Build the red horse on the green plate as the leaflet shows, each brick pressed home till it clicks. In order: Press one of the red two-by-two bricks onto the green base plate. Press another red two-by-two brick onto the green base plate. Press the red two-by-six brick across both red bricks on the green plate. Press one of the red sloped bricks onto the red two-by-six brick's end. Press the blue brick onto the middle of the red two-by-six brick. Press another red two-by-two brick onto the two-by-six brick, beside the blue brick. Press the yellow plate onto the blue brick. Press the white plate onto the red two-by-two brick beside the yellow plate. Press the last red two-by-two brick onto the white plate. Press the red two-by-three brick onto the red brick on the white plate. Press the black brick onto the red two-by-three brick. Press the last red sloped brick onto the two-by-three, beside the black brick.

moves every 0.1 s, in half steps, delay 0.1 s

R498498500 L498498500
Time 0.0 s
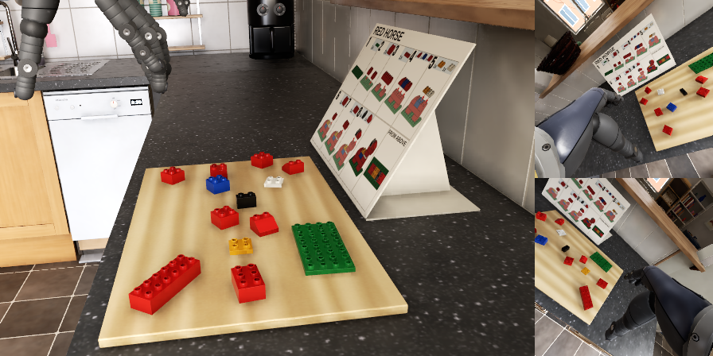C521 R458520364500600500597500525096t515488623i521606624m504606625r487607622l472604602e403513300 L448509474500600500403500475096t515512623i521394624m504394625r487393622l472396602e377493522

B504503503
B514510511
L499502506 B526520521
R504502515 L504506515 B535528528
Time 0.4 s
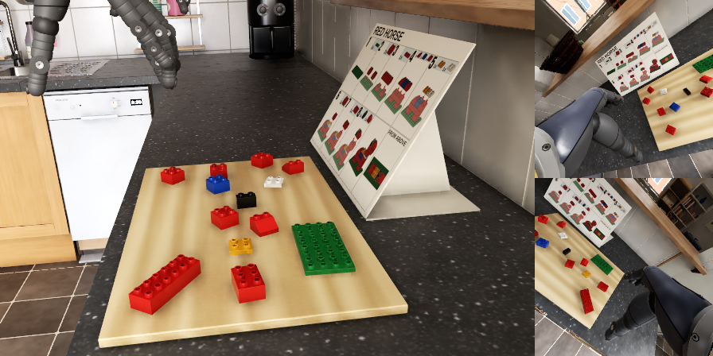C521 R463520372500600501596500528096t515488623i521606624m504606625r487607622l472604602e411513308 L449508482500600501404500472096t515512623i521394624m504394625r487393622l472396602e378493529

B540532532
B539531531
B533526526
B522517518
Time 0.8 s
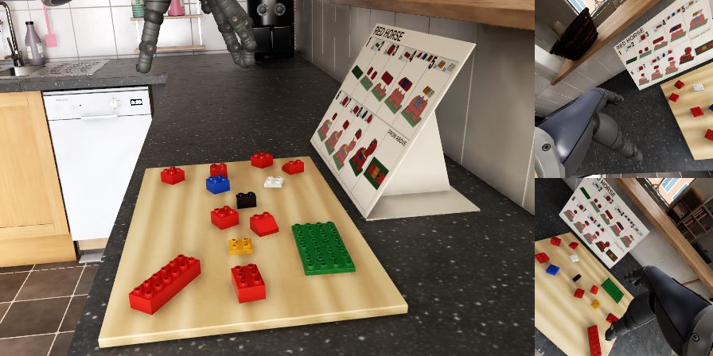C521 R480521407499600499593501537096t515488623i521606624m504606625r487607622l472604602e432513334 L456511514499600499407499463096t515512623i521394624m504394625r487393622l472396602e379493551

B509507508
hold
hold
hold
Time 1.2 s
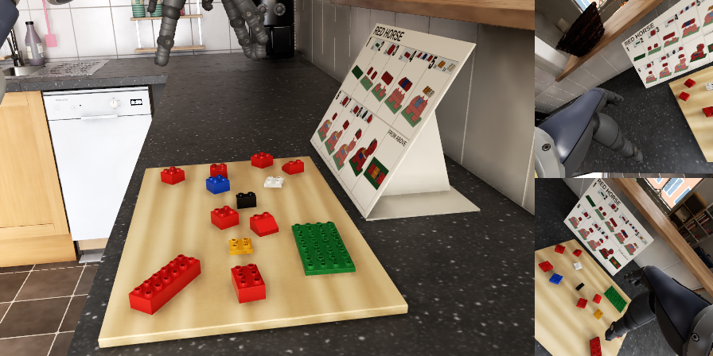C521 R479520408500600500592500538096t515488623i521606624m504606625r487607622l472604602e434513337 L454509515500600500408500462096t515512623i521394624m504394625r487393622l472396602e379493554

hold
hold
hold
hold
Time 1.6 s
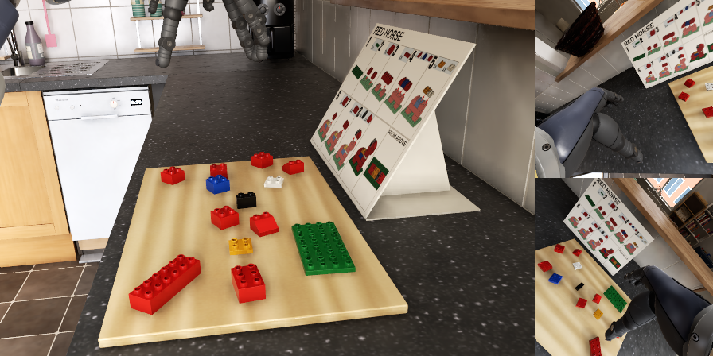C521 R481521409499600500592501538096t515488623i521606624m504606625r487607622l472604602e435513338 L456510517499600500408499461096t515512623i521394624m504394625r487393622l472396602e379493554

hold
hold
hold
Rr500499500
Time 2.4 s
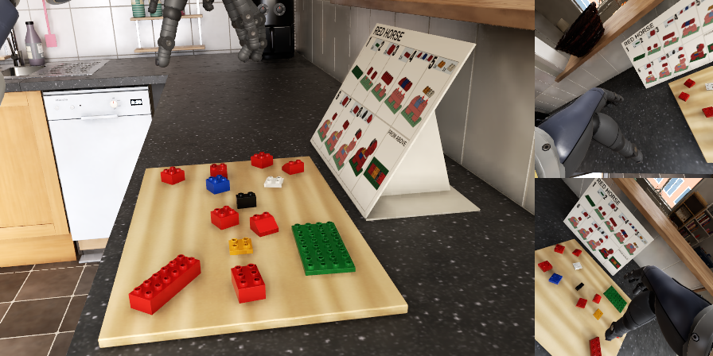C521 R480520409500600500592500538096t515488623i523605624m505606625r488555608l476567607e435513337 L455509516500600500408500461096t515512623i521394624m504394625r487393622l472396602e379493554

Rr501484463l502473455
Rr501498482l501495474
hold
R498500501t500503501i500494501m500497500r500500495l501500495
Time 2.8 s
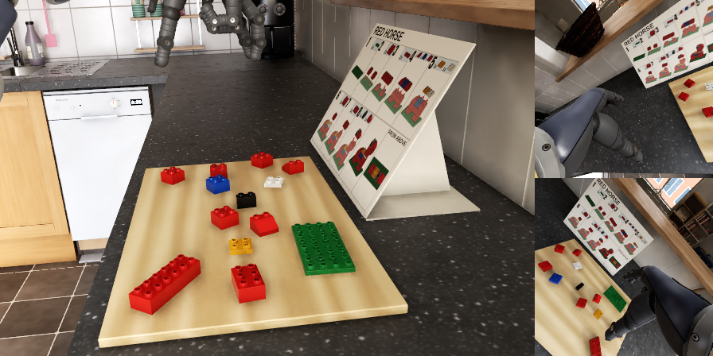C521 R480520409500600500592500538096t515488623i523606624m506606625r490539569l479538564e435513337 L455509516500600500408500461096t515512623i521394624m504394625r487393622l472396602e379493554

R499506510500498500500t500511501i500485501m500488500
R502516525500496500500t500511501i501486501m500488500l500501497
R506532549500494500500t500512500i501489500m500488500
R511548573500490500500t500511500i500489500m500488500
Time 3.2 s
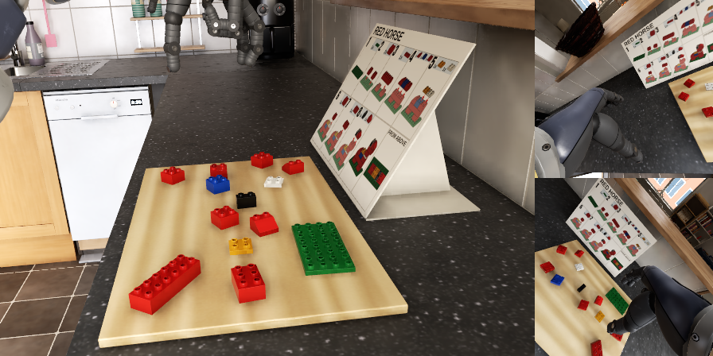C521 R481524415499600500591501541076t515500624i524589626m506593625r490540566l479539560e437515341 L455509516500600500408500461096t515512623i521394624m504394625r487393622l472396602e379493554

R513558588500488498500t500512500i500489500m500488500
R515562595500486498500t500513500i500489500m500488500e533518556
R515562597500486500500t500511500i500495500m500495500e533516558
R513562594500486498500t500503500i500497500m500495500e530518561
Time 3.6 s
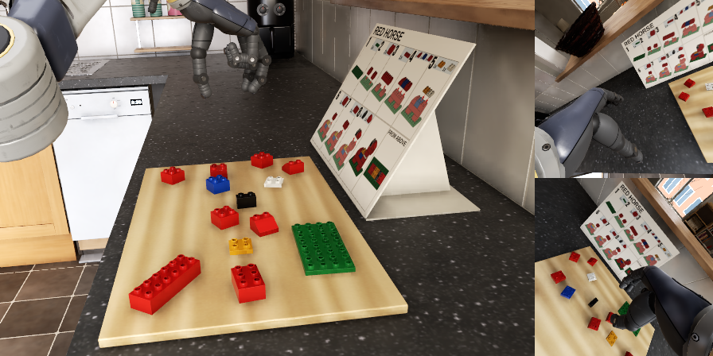C521 R485538435499600500587501550047t515515624i524577626m506579625r490540566l479539560e444519353 L455509516500600500408500461096t515512623i521394624m504394625r487393622l472396602e379493554

R513564594500486498500t500502500m500496500e526520562
R515564595500486498500t500501500i500497500m500498500e524520570
R515562595502486499500t500510499i499494499m500496499r500501498l500500498e519518571
R515562595502488499500t500501500i500499500m500499500r500501500l501500500e517516570
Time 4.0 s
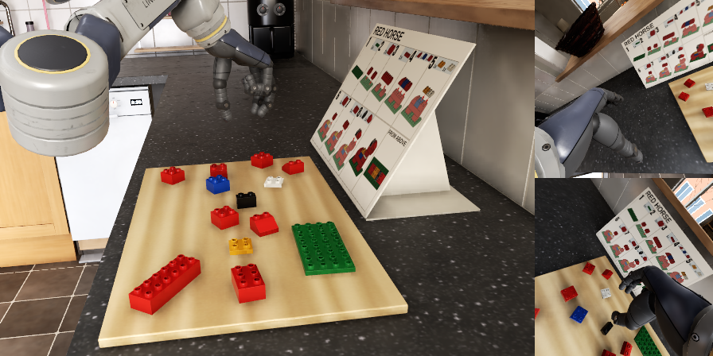C521 R489553456499600499581501559040t515519624i524573625m506576625r490540565l478539559e450523367 L455509516500600500408500461096t515512623i521394624m504394625r487393622l472396602e379493554

R515564595500488498500t500499500i500502500r500500501e516512576
R515562595500486498500l500500501e511510579
R515556586502488499500e506508574
R512550575502490500500
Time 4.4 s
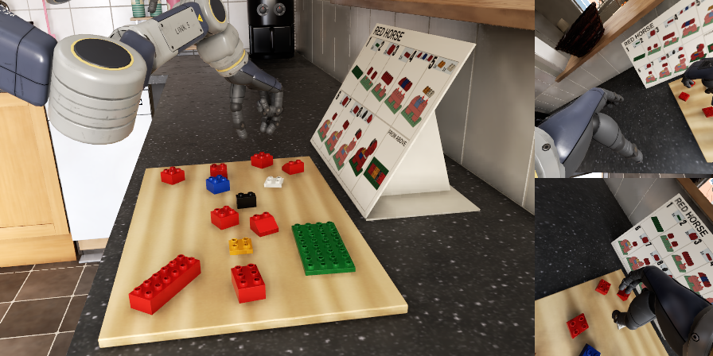C521 R493567477500600499574501567042t515518624i524575625m506575625r490540566l478539560e452525384 L455509516500600500408500461096t515512623i521394624m504394625r487393622l472396602e379493554

R508536551502492499500
R505518528502496499500
R504506509
R500498502
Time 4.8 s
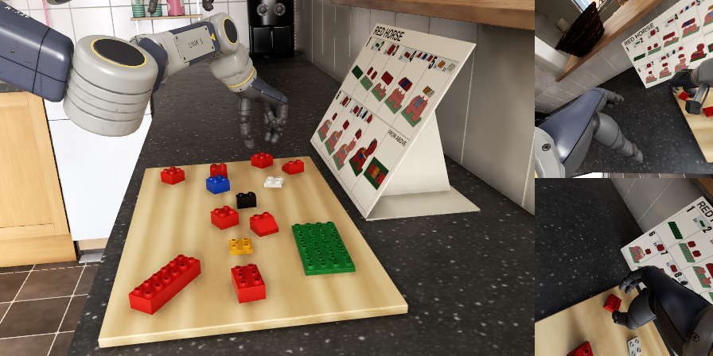C521 R494573485500600500572501570042t515518624i524575625m506575625r490540566l478539560e452526391 L455509517500600500408500461096t515512623i521394624m504394625r487393622l472396602e379493554

hold
hold
hold
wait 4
R499508496
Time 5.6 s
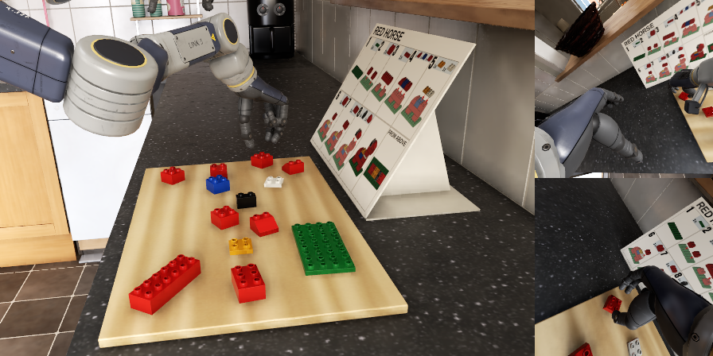C521 R494572485500600500572500569042t515518624i524575625m506575625r490540566l478539560e452526391 L455509516500600500408500461096t515512623i521394624m504394625r487393622l472396602e379493554

R500520494
R500530494
R499532496500498500500t500505500i500496500m500496500
R499524498i500495500m500495500
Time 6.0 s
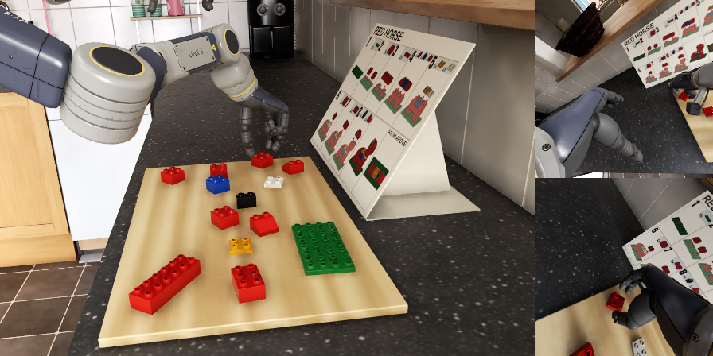C521 R494579484500600500571500570037t515521624i524573625m506573625r490540566l478539560e451529391 L455509516500600500408500461096t515512623i521394624m504394625r487393622l472396602e379493554

R496516499t500505500i500495500m500495500
Rt500504500i500495500m500495500
Rt500504500i500495500m500495500
R499498498t500499500i500494500m500495500
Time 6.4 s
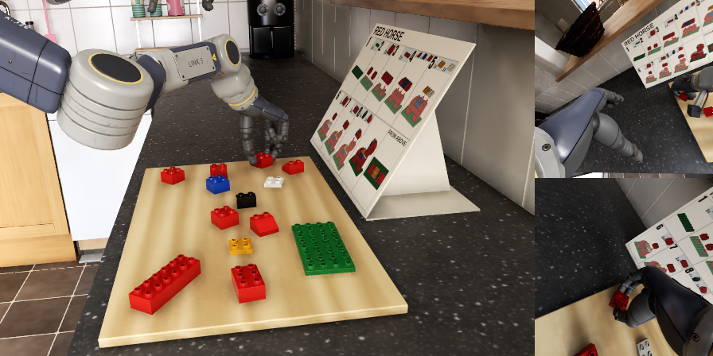C521 R494581485500600500571500570029t515524625i524568626m506568626r490540566l478539560e450530391 L455509516500600500408500461096t515512623i521394624m504394625r487393622l472396602e379493554

R499496498t500507499i500497499m500497499r500500499
R500484494500502500500t502521494i499492497m500493496r500500497l501500498
R502470484500504500500t503534488i498488495m500488494e509484490
R509464455500510500500t504534487i498485495m499486494r500500497l501501497
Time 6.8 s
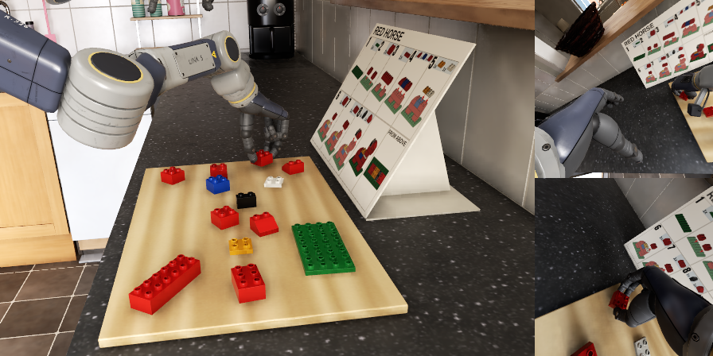C521 R495576482500600500573500568026t515526624i524567625m506567625r490540564l479539558e451528390 L455509517500600500408500461096t515512623i521394624m504394625r487393622l472396602e379493554

R518468422500518500500i498483495m499484494r500500497
R526482397500526500500t503532488r500500497l501500498
R529496384500530500500r500500497l500500498e480512425
R528502379500530500500l500500498e476510424
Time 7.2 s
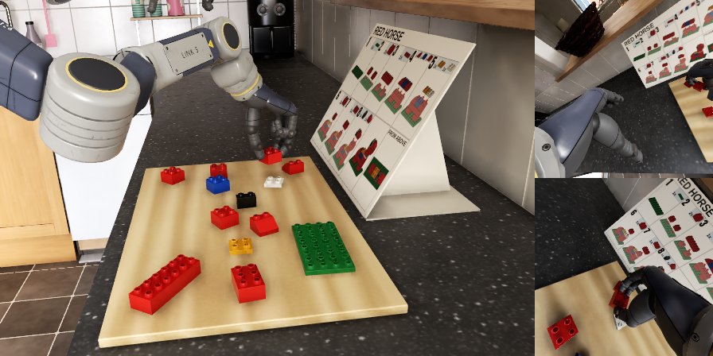C521 R500573462500600500584500555025t515526624i524567625m506567625r490540561l479540555e448530375 L455509516500600500408500461096t515512623i521394624m504394625r487393622l472396602e379493554

R529502377500530500500r500501497l500500498e471512429
R528504379498530500500e467512436
R528504381498530500500r500501498l500501498e467510444
R530502380500530500500e466508448
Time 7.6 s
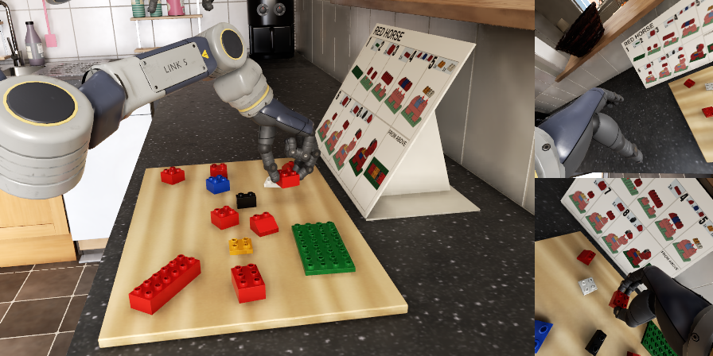C521 R507574435501600500594499534025t515526624i524567625m506567625r490541558l478540553e441533359 L455509516500600500408500461096t515512623i521394624m504394625r487393622l472396602e379493554

R530502382500528502500e467506452
R528502388500528502500r500501499l500501499e470504462
R523504401498524500500e475502469
R515504434498516500500e484500482
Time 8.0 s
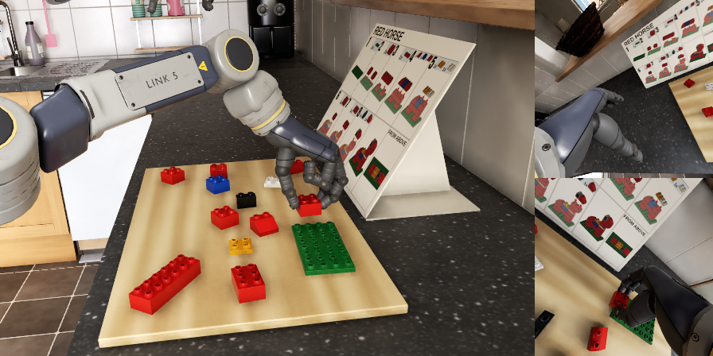C521 R513575410500600500599500513025t515526624i524567625m506567625r490542557l478541551e433534350 L455509516500600500408500461096t515512623i521394624m504394625r487393622l472396602e379493554

R507506465500510500500r499501499e494500492
R501504486e499500498
R499500498e501500502
R498498501498500500500
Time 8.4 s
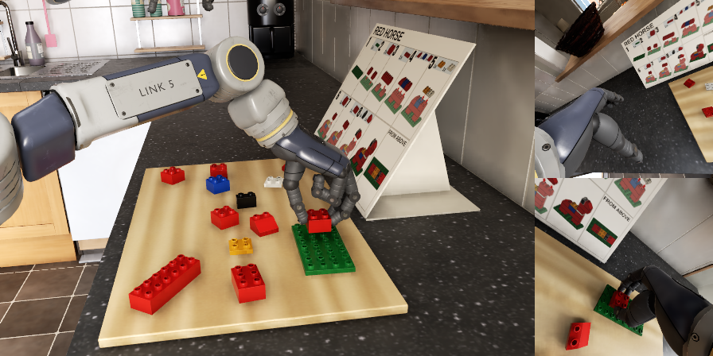C521 R515576406500600500600500509025t515526624i524567625m506567625r489542556l478542551e432535348 L455509516500600500408500461096t515512623i521394624m504394625r487393622l472396602e379493554

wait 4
R498498501
hold
R498498501
hold
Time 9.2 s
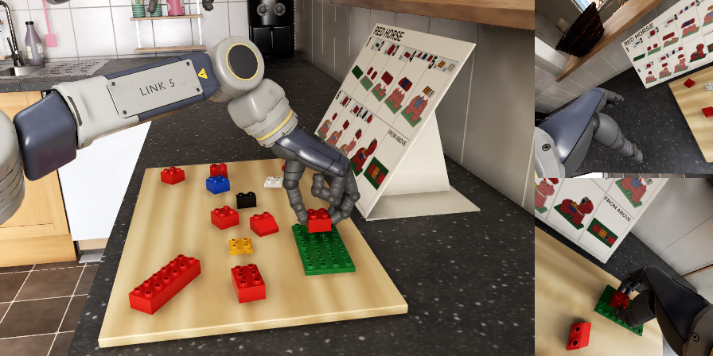C521 R515576406500600500600500509025t515526624i524567625m506567625r489542556l478542551e432534348 L455509516500600500408500461096t515512623i521394624m504394625r487393622l472396602e379493554

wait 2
R496502501502500499500
R495508503
R496508501
R498506500
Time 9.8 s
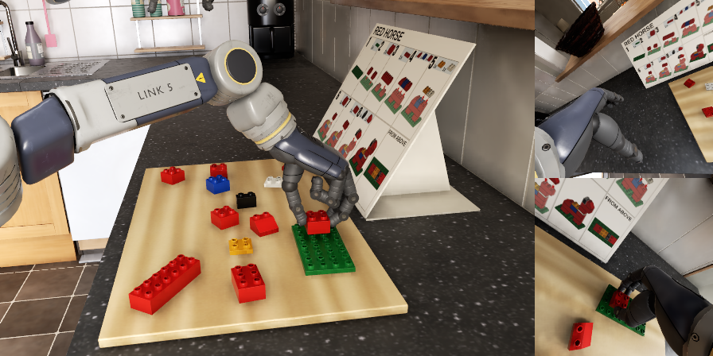C521 R514578406500600501600500509025t515526624i524567625m506567625r489542556l478542551e431536349 L455509516500600500408500461096t515512623i521394624m504394625r487393622l472396602e379493554

R498504500
R498506500
R498510500
R498514500
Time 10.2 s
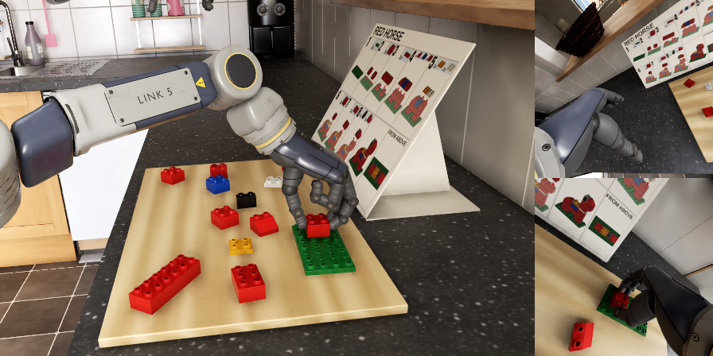C521 R514578406501600501600499509025t515526624i524567625m506567625r489542556l478542551e431536349 L455509516500600500408500461096t515512623i521394624m504394625r487393622l472396602e379493554

R498522500
R498524500
R496522499t504533487r500501500
hold
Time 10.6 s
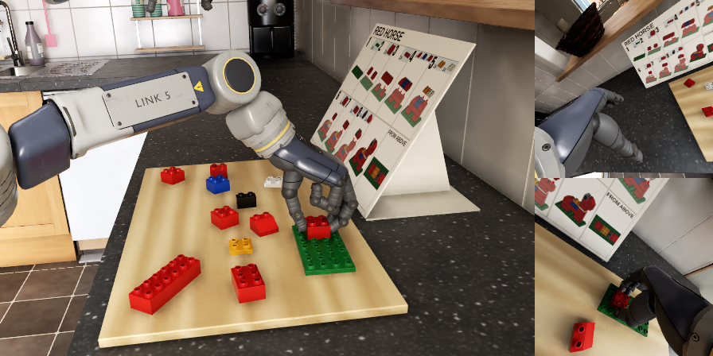C521 R514579406502600501600498509025t515526624i524566625m506567625r490543556l478542551e430537349 L455509516500600500408500461096t515512623i521394624m504394625r487393622l472396602e379493554

hold
R498510500t501517495i499492498m500492497
R498498500t500500501i500500501m500500501r500499500
R496498501t500499500i500502500m500501500
R496498501t500498500i500503500m500503500
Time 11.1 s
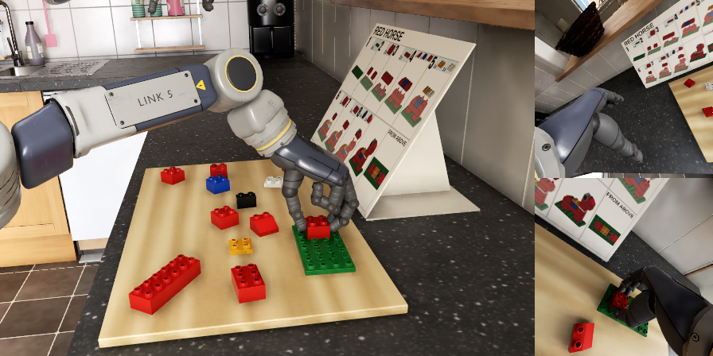C521 R514579406500600501600500509029t515523625i524568626m506568625r490542556l478542551e431537349 L456510516500600500408499461096t515512623i521394624m504394625r487393622l472396602e379493554

Rt500498499i500504499m500504499
Rt500496500i500504500m500505500r500499502l500500501
Rt500497500m500503500r500497503l500500503
R498496500t500496500i500504500m500504500r500499506l501498505
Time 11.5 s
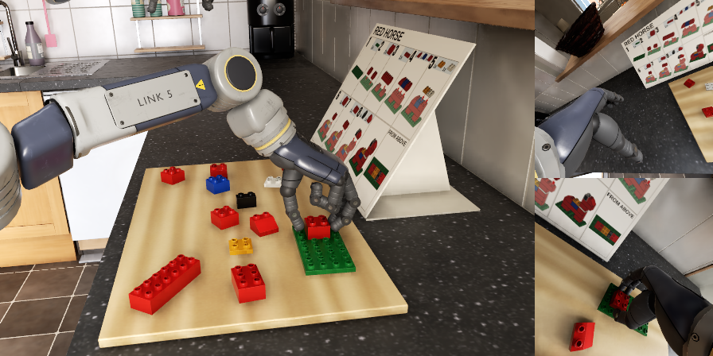C521 R514579406500600501600500509037t515520624i524572625m506573625r490541558l478541553e431537349 L455509516500600500408500461096t515512623i521394624m504394625r487393622l472396602e379493554

R496482499t500498500l501499503
R491468502500498500500r500499503l501498503e508484492
R470466511500488500500r500500502l501499503
R443472521500476500500r500500502
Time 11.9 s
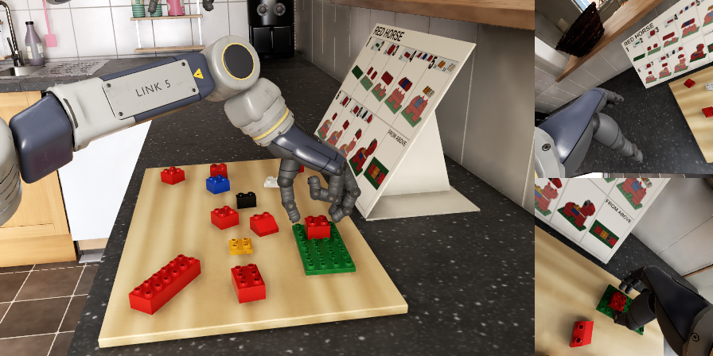C521 R511574407500600501599500513042t515518624i524575625m506575625r490539563l479539557e431535347 L455509516500600500408500461096t515512623i521394624m504394625r487393622l472396602e379493554

R416484532500464500500r500500502l500500502
R395494542500456500500r500500502e461510474
R390498542498454500500l500500501
R401500539498458501500
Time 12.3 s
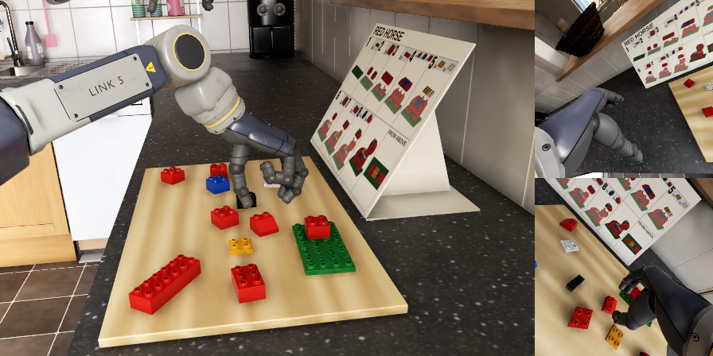C521 R491572416501600500591499542042t515518624i524575625m506575625r490540565l478539559e422537341 L455509516500600500408500461096t515512623i521394624m504394625r487393622l472396602e379493554

R431500528500470502500
R459500516500482502500
R482500508
R494500500502498500500
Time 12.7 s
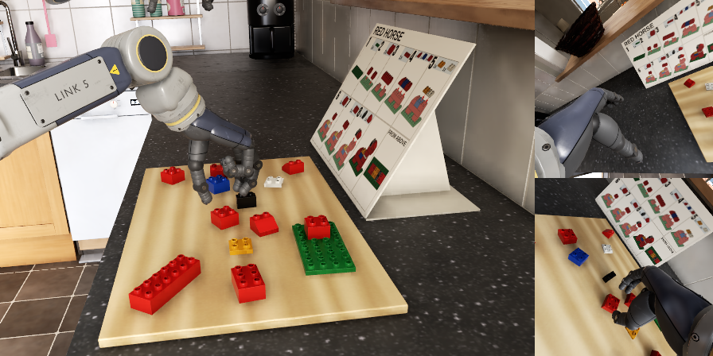C521 R480572420500600499583500556042t515518624i524575625m506575625r490540566l479539560e419538340 L455509516500600500408500461096t515512623i521394624m504394625r487393622l472396602e379493554

hold
R498498500500500500500
hold
R500500500
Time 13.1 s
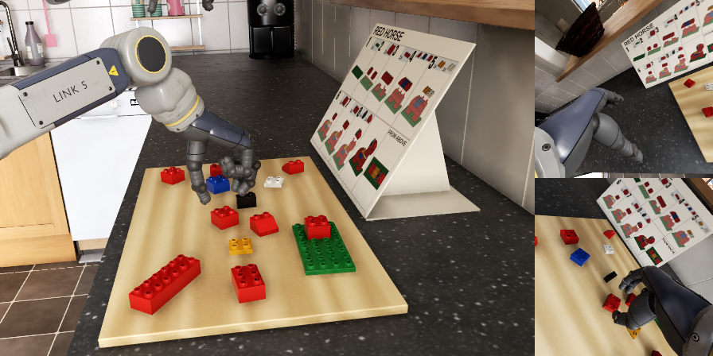C521 R480572420500600500583500556042t515518624i524575625m506575625r490540566l479539560e418538340 L455509516500600500408500461096t515512623i521394624m504394625r487393622l472396602e379493554

R500510500
R498522501
R498530500
R498532500t500504500i500496500m500497500
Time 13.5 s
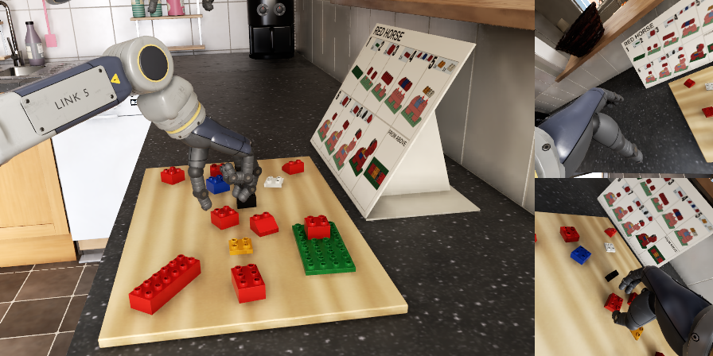C521 R480576420500600500583500556042t515518624i524575625m506575625r490540566l479539560e417540340 L455509516500600500408500461096t515512623i521394624m504394625r487393622l472396602e379493554

R498524500t500505500m500496500e496504501
R499514498i500495500m500496500
R498506500t500504500i500495500m500496500
Rt500504500i500496500m500496500
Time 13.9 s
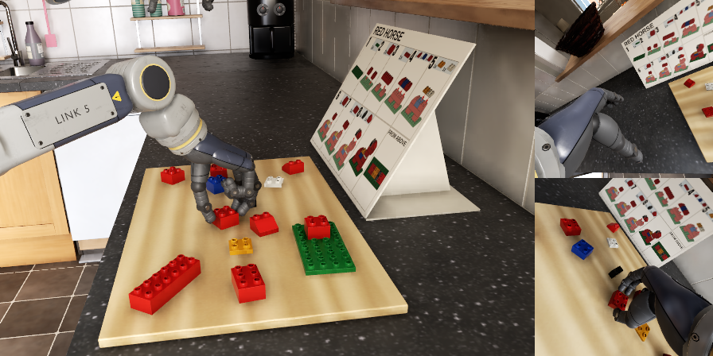C521 R480580420500600500583500556032t515523624i524569625m506571625r490540566l479539560e416541340 L455509516500600500408500461096t515512623i521394624m504394625r487393622l472396602e379493554

Ri500496500m500496500
R498496500t500499500i499500500m500496500
R500484498t501506498i499497499m500498499
R506470493500502500500t502520495i499491498m500493498r500501498l500500498
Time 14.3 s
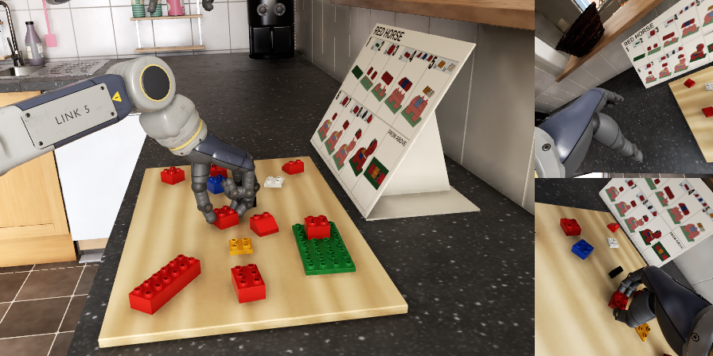C521 R481579420500600500583500556029t515523624i523568625m506567625r490540566l479539560e416540340 L455509516500600500408500461096t515512623i521394624m504394625r487393622l472396602e379493554

R524462477500512500500t503532489i498485496m500488495r500500497l501500497
R545460460500520500500t503532488i498484495m499486494r500500497
R566472442500528500500t503532488i498482494m499484493r500500497l501501497
R582486430500534500500r500500497e521480499
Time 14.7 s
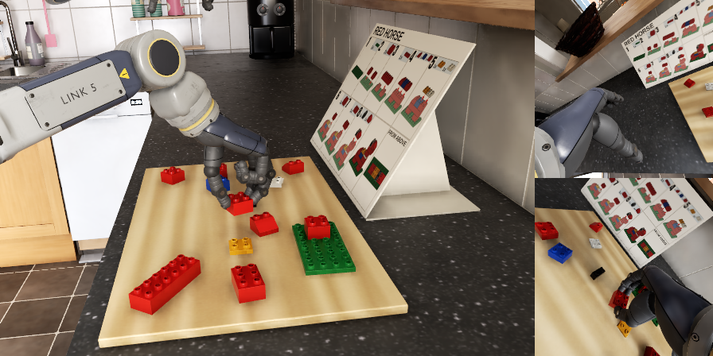C521 R493571410500600500591500541025t515527624i524567625m506567625r490540562l479540556e419537339 L455509516500600500408500461096t515512623i521394624m504394625r487393622l472396602e379493554

R587492425500538500500m500484494r500500497l500500498e525478500
R586496427500536498500r500501497l500500498e525484506
R576510435500532498500e522492512
R564522444498528500500r500501498l500501498e519496513
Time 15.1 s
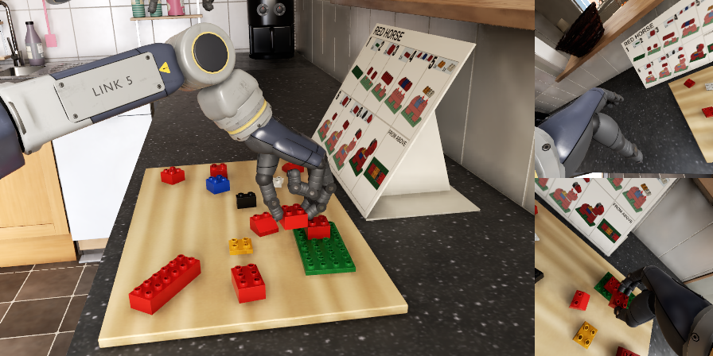C521 R510572396499600501598500518025t514526624i524567625m507567625r490541559l479540553e424533340 L455509516500600500408500461096t515512623i521394624m504394625r487393622l472396602e379493554

R540524463499518498500e514502512
R519518482500510498500t505532488r500501498l500501498
hold
R498500500
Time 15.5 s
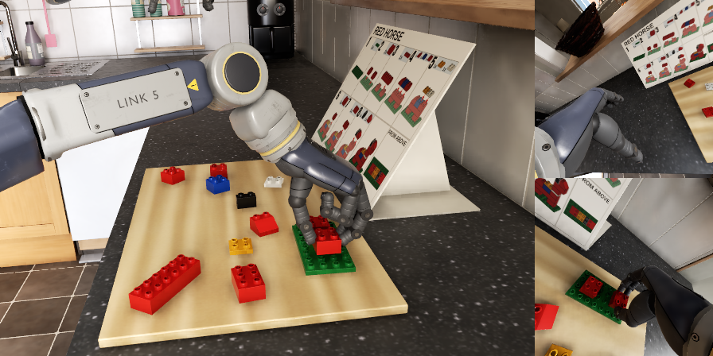C521 R516576390500600500600500509025t515526624i524567625m507567625r490542557l478541551e426534342 L455509516500600500408500461096t515512623i521394624m504394625r487393622l472396602e379493554

Rr499501499l500501499
hold
hold
R498502500499502498500
R496506499499504498500
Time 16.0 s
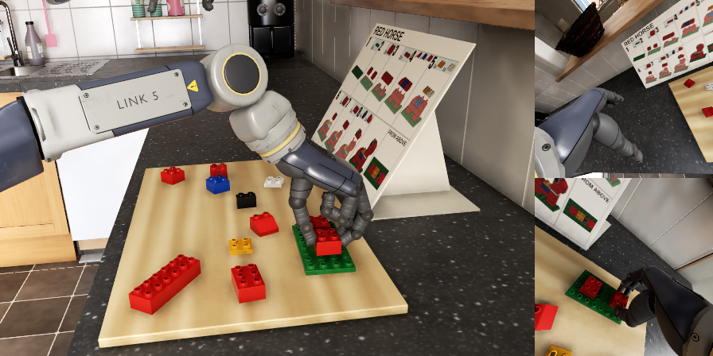C521 R516576390501600500600499508025t515526624i524567625m507567625r490543556l478542550e426534342 L455509516500600500408500461096t515512623i521394624m504394625r487393622l472396602e379493554

R496506501
R496506501
R498506500
R498506500
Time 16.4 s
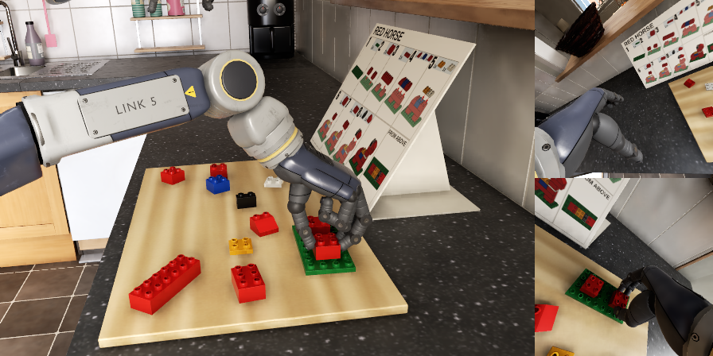C521 R516578390501600500600499507025t515526624i524567625m507567625r489543556l478542550e425535342 L455509516500600500408500461096t515512623i521394624m504394625r487393622l472396602e379493554

R498510500
R498516500
R498522500
R498524500
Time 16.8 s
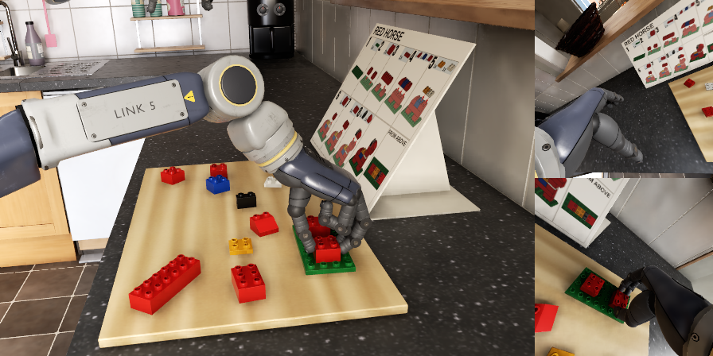C521 R516579390502600500600498507025t515526624i524566625m507567625r489543556l478542550e425536343 L455509516500600500408500461096t515512623i521394624m504394625r487393622l472396602e379493554

R498524500
Rt503533487i497484495r500501500
hold
hold
R497510497t503526492i499488497m499489496
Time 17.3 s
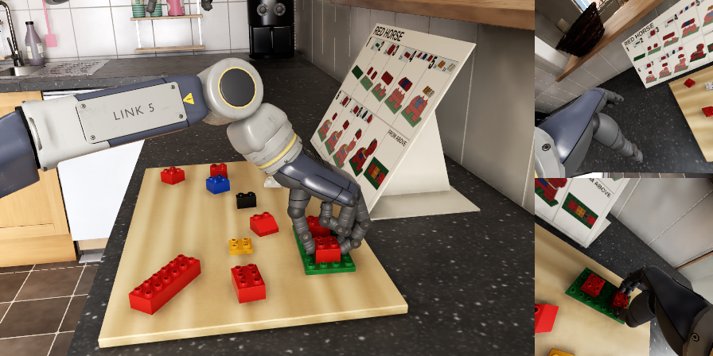C521 R516579390502600500600498507025t515526624i523566625m507566624r490543556l478542550e425536343 L455509516500600500408500461096t515512623i521394624m504394625r487393622l472396602e379493554

R497500497t501509498i500496499m500496499
R498498500t500499500i500501500m500501500
Rt500498500i500502500m500502500
Rt500498500i500503500m500503500
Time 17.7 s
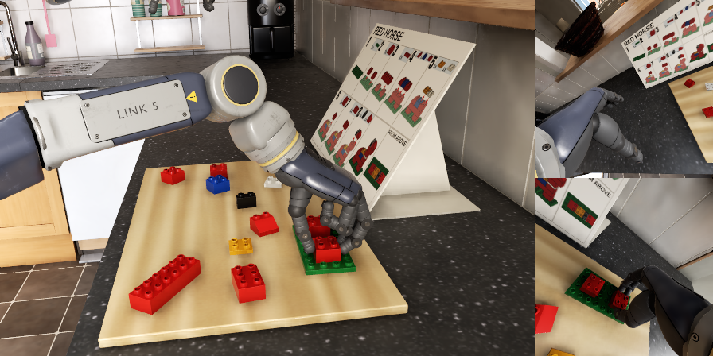C521 R516579390501600500600499507030t515523624i524568625m507568625r490543556l478542550e425536343 L455509516500600500408500461096t515512623i521394624m504394625r487393622l472396602e379493554

R496498499t500497500i500504500m500504500
hold
Rt500497500i500501500m500501500r500499502l500499501
Rt500499500i500501500r500498506l501498505
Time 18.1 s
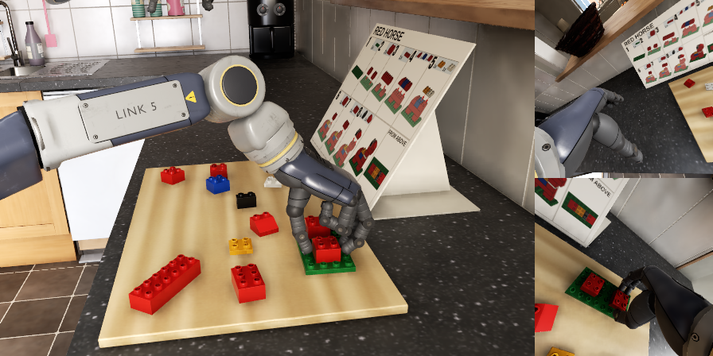C521 R516579390501600500600499507036t515521624i524572625m507572625r490543556l478542551e425536343 L455509516500600500408500461096t515512623i521394624m504394625r487393622l472396602e379493554

R498496500t500497500i500503500m500503500r500499504l500498504
R496482499r500498506l501499505
R490466498500502500500r500499505l500500503e504484491
R467466492500510500500t501500500i500501500l500501503e489492485
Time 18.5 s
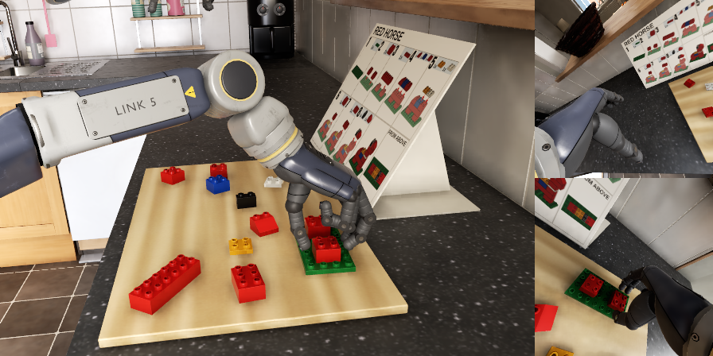C521 R515575390501600500600499506041t514518624i524574625m507575625r490540564l478540557e425535342 L455509516500600500408500461096t515512623i521394624m504394625r487393622l472396602e379493554

R440476485500518500500r500500502l500500502e467510483
R409488475500528500500r500500501e442528483
R387498467500536502500e423540487
R377500465501540502500e413542493
